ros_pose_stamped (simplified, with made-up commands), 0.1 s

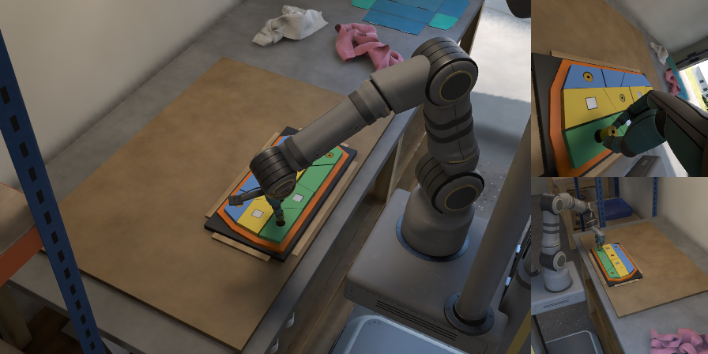R 336 163 922, -18 -2 -98, 51 -86 -7, 6, tips 13 25 104, 13 51 106, 6 37 53. Base. Camera -34 904 1798, 35 -64 -69, -87 -49 1
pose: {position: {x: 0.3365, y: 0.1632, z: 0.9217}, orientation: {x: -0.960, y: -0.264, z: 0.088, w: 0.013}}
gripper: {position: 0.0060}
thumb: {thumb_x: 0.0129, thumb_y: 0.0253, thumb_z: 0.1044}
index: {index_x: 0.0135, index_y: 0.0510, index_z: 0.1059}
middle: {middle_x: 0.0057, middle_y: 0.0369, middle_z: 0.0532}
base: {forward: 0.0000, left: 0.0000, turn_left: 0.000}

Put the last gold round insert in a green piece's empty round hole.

pose: {position: {x: 0.3351, y: 0.1622, z: 0.9126}, orientation: {x: -0.960, y: -0.264, z: 0.088, w: 0.011}}
gripper: {position: 0.0000}
thumb: {thumb_x: 0.0144, thumb_y: 0.0364, thumb_z: 0.1014}
index: {index_x: 0.0148, index_y: 0.0405, index_z: 0.1023}
middle: {middle_x: 0.0057, middle_y: 0.0369, middle_z: 0.0538}
base: {forward: 0.0000, left: 0.0001, turn_left: 0.000}
